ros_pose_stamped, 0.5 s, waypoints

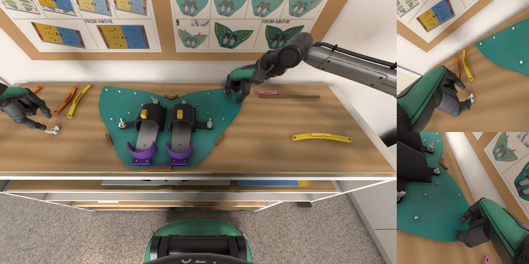R 564 -127 31, 0 0 -100, 72 70 0, 10, tips 15 29 124, 15 65 125, 7 44 74, -10 40 66, -22 39 59. L 432 432 69, 0 0 -100, -98 -20 0, 15, tips 15 -26 124, 15 -68 126, 7 -44 74, -10 -40 66, -22 -39 59. Base. Head 0 43. Camera 173 0 384, 57 0 -82, 0 -100 0
right_pose: {position: {x: 0.5643, y: -0.1271, z: 0.0307}, orientation: {x: 0.389, y: 0.921, z: 0.001, w: 0.001}}
right_gripper: {position: 0.0102}
right_thumb: {thumb_x: 0.0148, thumb_y: 0.0291, thumb_z: 0.1242}
right_index: {index_x: 0.0150, index_y: 0.0646, index_z: 0.1250}
right_middle: {middle_x: 0.0066, middle_y: 0.0439, middle_z: 0.0740}
right_ring: {ring_x: -0.0097, ring_y: 0.0400, ring_z: 0.0662}
right_little: {little_x: -0.0216, little_y: 0.0394, little_z: 0.0590}
left_pose: {position: {x: 0.4316, y: 0.4323, z: 0.0689}, orientation: {x: -0.776, y: 0.631, z: 0.000, w: 0.002}}
left_gripper: {position: 0.0148}
left_thumb: {thumb_x: 0.0150, thumb_y: -0.0262, thumb_z: 0.1243}
left_index: {index_x: 0.0148, index_y: -0.0684, index_z: 0.1258}
left_middle: {middle_x: 0.0065, middle_y: -0.0437, middle_z: 0.0739}
left_ring: {ring_x: -0.0097, ring_y: -0.0402, ring_z: 0.0656}
left_little: {little_x: -0.0216, little_y: -0.0394, little_z: 0.0593}
base: {forward: 0.0000, left: 0.0000, turn_left: 0.000}
head: {pan: 0.000, tilt: 0.748}

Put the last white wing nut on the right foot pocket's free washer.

right_pose: {position: {x: 0.5644, y: -0.1270, z: 0.0284}, orientation: {x: 0.389, y: 0.921, z: 0.001, w: 0.001}}
right_gripper: {position: 0.0095}
right_thumb: {thumb_x: 0.0158, thumb_y: 0.0300, thumb_z: 0.1242}
right_index: {index_x: 0.0148, index_y: 0.0649, index_z: 0.1250}
right_middle: {middle_x: 0.0065, middle_y: 0.0438, middle_z: 0.0740}
right_ring: {ring_x: -0.0098, ring_y: 0.0403, ring_z: 0.0660}
right_little: {little_x: -0.0214, little_y: 0.0394, little_z: 0.0591}
left_pose: {position: {x: 0.4279, y: 0.4415, z: 0.0512}, orientation: {x: -0.785, y: 0.619, z: 0.002, w: -0.001}}
left_gripper: {position: 0.0147}
left_thumb: {thumb_x: 0.0148, thumb_y: -0.0260, thumb_z: 0.1243}
left_index: {index_x: 0.0146, index_y: -0.0681, index_z: 0.1258}
left_middle: {middle_x: 0.0063, middle_y: -0.0439, middle_z: 0.0734}
left_ring: {ring_x: -0.0099, ring_y: -0.0400, ring_z: 0.0657}
left_little: {little_x: -0.0211, little_y: -0.0396, little_z: 0.0585}
head: {pan: 0.000, tilt: 0.746}
